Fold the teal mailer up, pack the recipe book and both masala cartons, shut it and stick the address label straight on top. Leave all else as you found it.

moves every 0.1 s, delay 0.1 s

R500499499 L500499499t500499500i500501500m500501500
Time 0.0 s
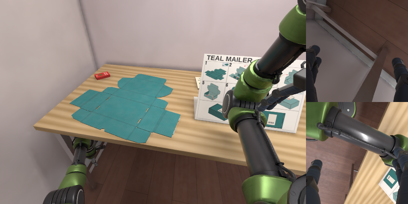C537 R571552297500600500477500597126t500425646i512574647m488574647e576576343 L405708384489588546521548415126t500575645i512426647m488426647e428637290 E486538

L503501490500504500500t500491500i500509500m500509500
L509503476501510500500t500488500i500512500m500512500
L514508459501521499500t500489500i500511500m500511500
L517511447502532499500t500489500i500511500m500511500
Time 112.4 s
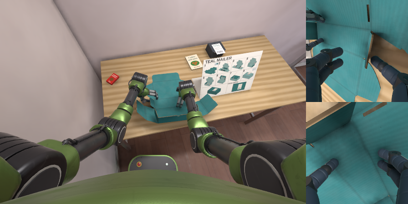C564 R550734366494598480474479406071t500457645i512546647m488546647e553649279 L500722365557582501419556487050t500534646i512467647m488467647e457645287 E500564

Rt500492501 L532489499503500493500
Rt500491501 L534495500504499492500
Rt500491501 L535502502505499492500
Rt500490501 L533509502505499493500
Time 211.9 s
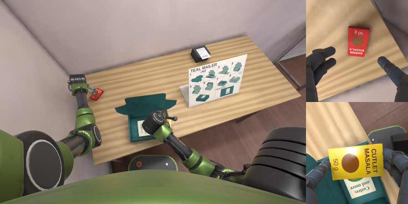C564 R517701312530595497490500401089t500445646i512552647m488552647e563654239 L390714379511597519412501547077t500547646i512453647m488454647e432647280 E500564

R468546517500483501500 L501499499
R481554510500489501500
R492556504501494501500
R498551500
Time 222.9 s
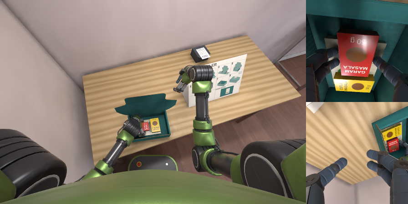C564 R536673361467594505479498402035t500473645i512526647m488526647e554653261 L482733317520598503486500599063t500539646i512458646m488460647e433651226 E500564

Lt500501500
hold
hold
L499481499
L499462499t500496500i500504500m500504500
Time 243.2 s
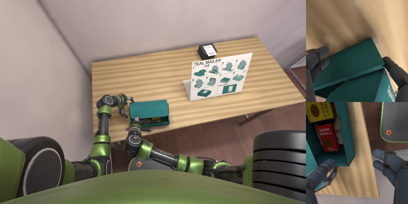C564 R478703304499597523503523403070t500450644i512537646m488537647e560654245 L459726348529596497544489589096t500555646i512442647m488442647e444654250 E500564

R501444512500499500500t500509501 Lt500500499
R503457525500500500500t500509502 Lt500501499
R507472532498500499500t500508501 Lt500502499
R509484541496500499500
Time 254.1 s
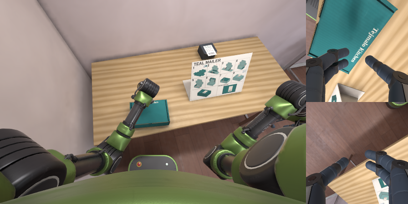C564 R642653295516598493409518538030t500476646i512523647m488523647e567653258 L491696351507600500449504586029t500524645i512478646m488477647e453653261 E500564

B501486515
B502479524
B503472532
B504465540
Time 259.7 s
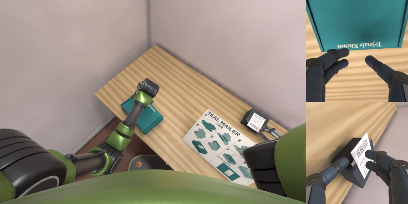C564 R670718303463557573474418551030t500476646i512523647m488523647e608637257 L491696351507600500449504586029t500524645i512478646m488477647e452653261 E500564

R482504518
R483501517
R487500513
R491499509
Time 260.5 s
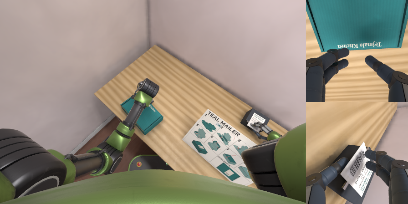C564 R663722311463557573474418551030t500476646i512523647m488523647e602640259 L491696351507600500449504586029t500524645i512478646m488477647e452653261 E500564

Rt500505500i500495500m500496500
Rm500495500
Rt500506500i500494500m500495500
Rt500506500i500494500m500495500
Rt500506500i500494500m500495500
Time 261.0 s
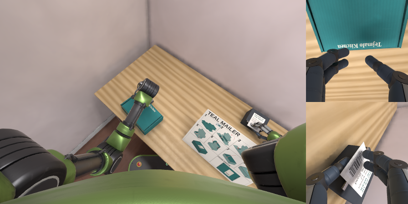C564 R663721311463557573474418551020t500481646i512518647m488519647e602640259 L491696351507600500449504586029t500524645i512478646m488477647e453653261 E500564

Rt500506500i500494500m500495500
Rt500506500i500494500m500495500
Rt500506500i500494500m500495500
Rt500506500i500494500m500495500
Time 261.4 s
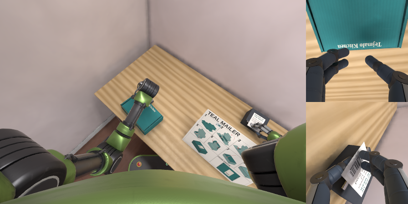C564 R663721311463557573474418551007t500488646i512511647m488513647e602640259 L491696351507600500449504586029t500524645i512478646m488477647e452653261 E500564

Rt500503500i500494500m500495500
Rt500500499i500499499m500494500
Rm500497500
Rt500509496i500493497m500496498
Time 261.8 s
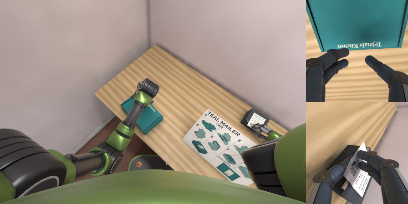C564 R663721312463557573474418551002t500489646i512509648m488509647e602640259 L491696351507600500449504586029t500524645i512478646m488477647e452653261 E500564

Rt500515494i500489496m500493496
Rt500519491i500485494m500489494
hold
Rt500517492
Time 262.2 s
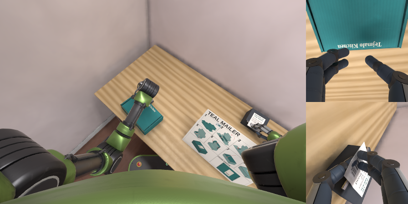C564 R663721312462557573474418550000t500492645i512509647m488508646e602640259 L491696351507600500449504586029t500524645i512478646m488477647e452653261 E500564

Rt500514493m500487494
R499500499500500500500t500513494m500486494
hold
Rt500512494
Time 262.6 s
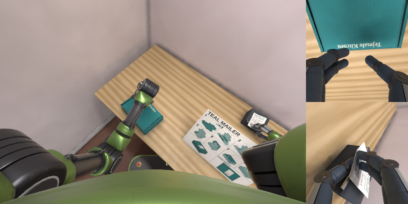C564 R663721312462556574474417550000t500495644i512507647m488509646e603640259 L491696351508600500449504586029t500524645i512478646m488477647e453653262 E500564

R499497499501501501500
R500491500502500501500
R500483500504500502500
R501476500505500503500
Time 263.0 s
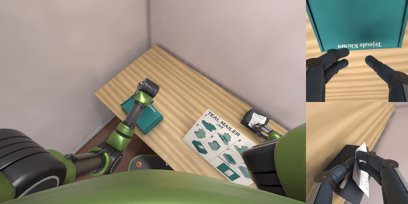C564 R663720312462555574475416549000t500495644i512506647m488508646e603640259 L491696351507600500449504586029t500524645i512478646m488477647e453653261 E500564

R501472500506500503500
R501471501507500504500
R501471501508500504500
R501471501508500504500
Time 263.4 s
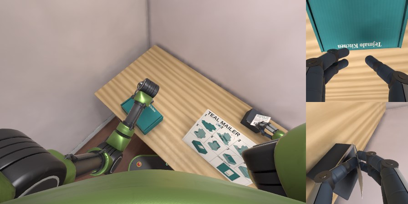C564 R663711312460548578478412543000t500495644i512507647m488508646e602641258 L491696351507600500449504586029t500524645i512478646m488477647e452653261 E500564

R502470500507499503500
R501471500507499503500
R501472500507499503500
R501476500506500503500t500511495i500486493m500487494
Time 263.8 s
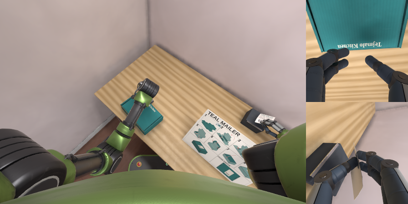C564 R664701313458540581482408536000t500495644i512507647m488508646e602641256 L491696351507600500449504586029t500524645i512478646m488477647e452653261 E500564

R500482500505500503500
hold
R499495499
hold
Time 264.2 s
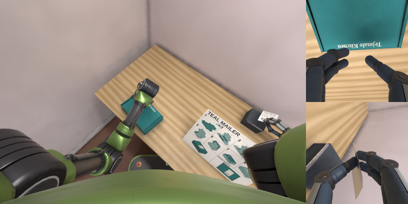C564 R665696313457535583484406531000t500495644i512506647m488508646e603640256 L491696351507600500449504586029t500524645i512478646m488477647e453653262 E500564

hold
hold
hold
R487495507
R473490515499501500500
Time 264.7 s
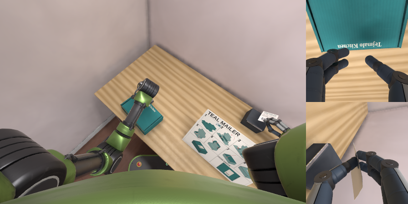C564 R665696313457534583485406531000t500495644i512506647m488508646e603640256 L491696351507600500449504586029t500524645i512478646m488477647e452653261 E500564

R457486523498502500500
R448482527t500510496m500487493
R443481530498502500500
R442480530498502500500
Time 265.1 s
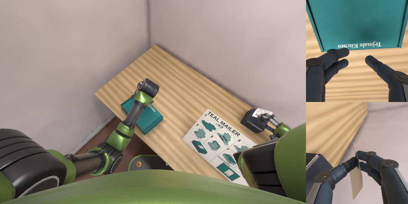C564 R653692320458536583485407533000t500495644i512506647m488508646e591647256 L490696351507600500449504586029t500524645i512478646m488477647e452653261 E500564

R442481530498502500500
R442481530498502500500
R442481530498502500500
R441481530497502500500
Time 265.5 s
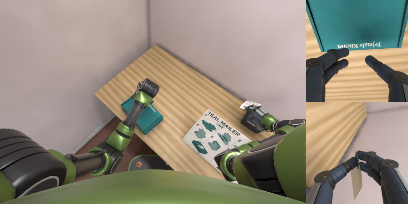C564 R635686330461539583485408536000t500495644i512506647m488507646e575652255 L491696351507600500449504586029t500524645i512478646m488477647e453653261 E500564

R441481529497501500500
R440482528496501500500
R440482527496501499500
R440482526495501499500
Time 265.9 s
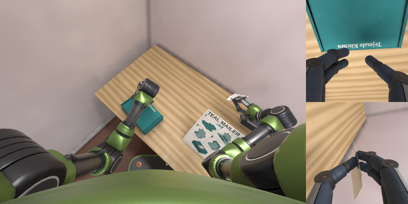C564 R615680341463543582486410541000t500495644i512506647m488507646e564654253 L491696351507600500449504586029t500524645i512478646m488477647e453653261 E500564

R439483525495500499500
R438484523495500500500
R436485519495500500500
R435486515495500499500
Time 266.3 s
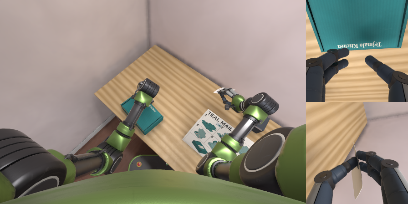C564 R595675350464549580485413547000t500495644i512506647m488507646e558654250 L491696351507600500449504586029t500524645i512478646m488477647e453653261 E500564

R434489509494500499500
R433491503495501499500 L499499499
R433494495495501500500 L500495499
R434497487496501500500t500510496i500485492 L500491500
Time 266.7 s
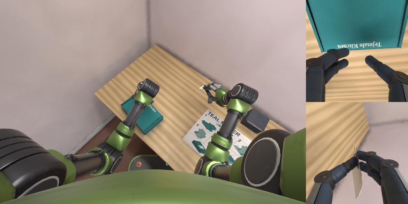C564 R574671354466554577484416552000t500495644i512506647m488507646e555654247 L491696351507600500449504586029t500524645i512478646m488477647e453653261 E500564

R436501480497501500500 L501486501
R438504473498501500500 L502484501
R440506468498502501500 L502484501
R442508465 L502487500
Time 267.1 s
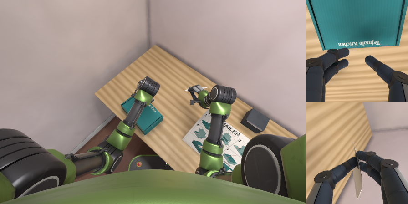C564 R552671349468558575485419556000t500495644i512506647m488507646e553654237 L491693351508600500449504586029t500524645i512478646m488477647e454653262 E500564

R444510463499502502500 L501491500
R445512461500502503500
R446514460501502504500
R447516460501503505500
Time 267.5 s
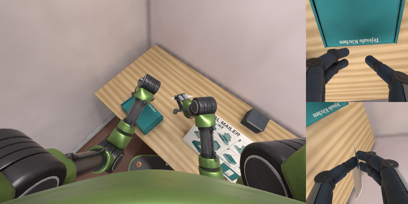C564 R533675337469558575488419558000t500495644i512506647m488507646e558652223 L492689352508600500449504586029t500524645i512478646m488477647e455652264 E500564

R447517461502503506500
R446519463502504507500
R445521467503504509500
R443524474504505512500
